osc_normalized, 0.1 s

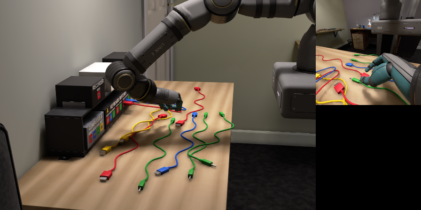R 456 -26 814, -1 -72 -70, -100 1 0, 9, tips 13 24 104, 13 54 105, 5 36 62. Base. Camera 284 1149 1165, 17 -95 -28, -98 -17 -1

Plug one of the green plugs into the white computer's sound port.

[0.003, -0.051, -0.057, 0.000, 0.000, 0.000, 0.78, 0.000, 0.000, 0.000, 0.000, 0.000, 0.000, 0.000, 0.000, 0.000, 0.000, 0.000, 0.000]
